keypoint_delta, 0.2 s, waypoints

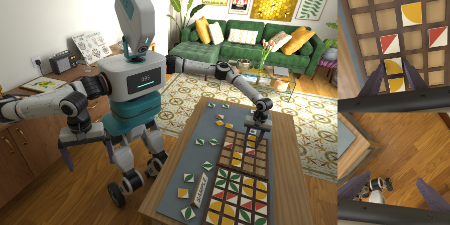R -271 577 499, 0 100 0, -96 0 -27, 128. L 486 779 837, 0 100 0, -93 0 38, 54. Base. Camera 818, 1 57 82, 100 -2 0

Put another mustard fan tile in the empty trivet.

L500500500496500502504500498 B500500500
